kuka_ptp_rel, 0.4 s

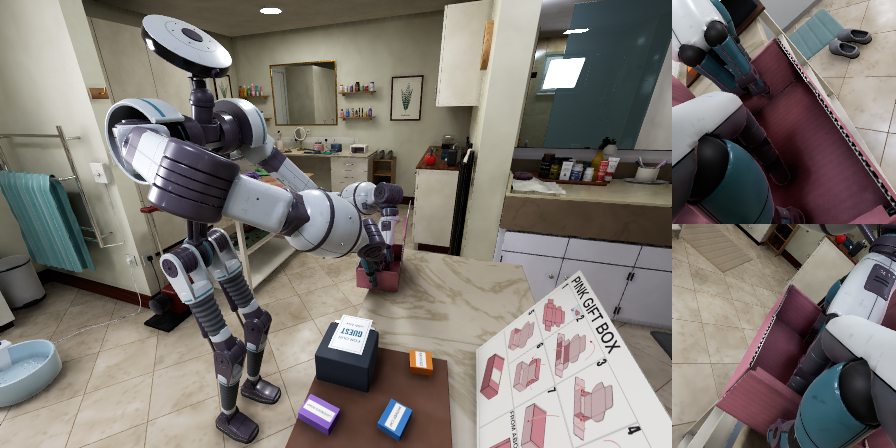R joints 103 33 -120 96 -53 25 116, 635 19 39, 10 11 -99, -8 99 10, 0, tips 21 43 153, 25 67 153, 9 56 78. L joints 41 31 -27 101 60 -85 -54, 648 166 27, 15 14 -98, -11 99 13, 14, tips 22 -33 153, 23 -82 154, 9 -54 93. Torso joints 538. Base. Camera 835 -812 585, -34 86 -38, 93 36 -3

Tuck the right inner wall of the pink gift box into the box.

R: PTP_REL {A1 -1.48, A2 -0.44, A3 0.38, A4 -1.36, A5 0.11, A6 -0.06, A7 -1.15}
R: SET_thumb({thumb_x -1.9, thumb_y -7.1, thumb_z 3.9})
R: SET_index({index_x -1.3, index_y 5.3, index_z 2.4})
L: PTP_REL {A1 0.27, A2 -0.11, A3 -0.01, A4 -0.32, A5 0.05, A6 -0.05, A7 -0.13}
L: GRIP(29.5)
